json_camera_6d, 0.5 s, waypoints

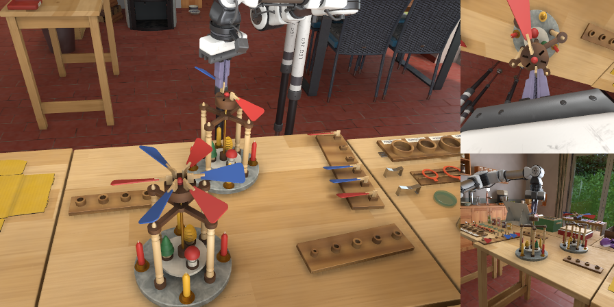R -23 -181 962, -7 77 63, -76 38 -54, 3. Base. Camera 703, 5 -80 -59
{"arm": {"position": [-0.023, -0.181, 0.962], "rotation": [0.651, 0.515, -0.557, -0.756, 0.375, -0.537], "gripper": 0.003}, "base": [0.000, 0.000, 0.000]}

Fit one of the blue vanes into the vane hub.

{"arm": {"position": [-0.023, -0.177, 0.965], "rotation": [0.652, 0.515, -0.557, -0.755, 0.376, -0.537], "gripper": 0.000}, "base": [0.000, 0.000, 0.000]}
